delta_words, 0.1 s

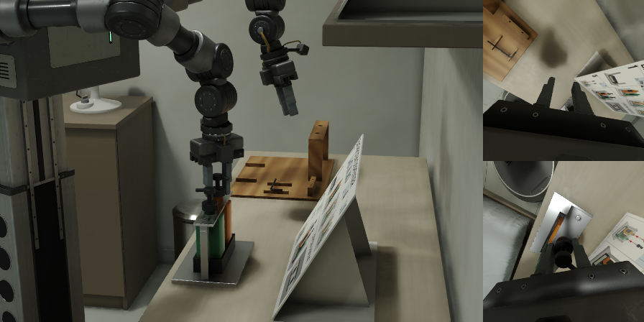R -60 572 1666, 0 100 0, 85 0 52, 33. L 114 450 1912, 27 96 -11, 29 -19 -94, 34. Camera 733, 0 29 96, 100 1 0

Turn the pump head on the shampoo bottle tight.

R right 0 close 33 L right 0
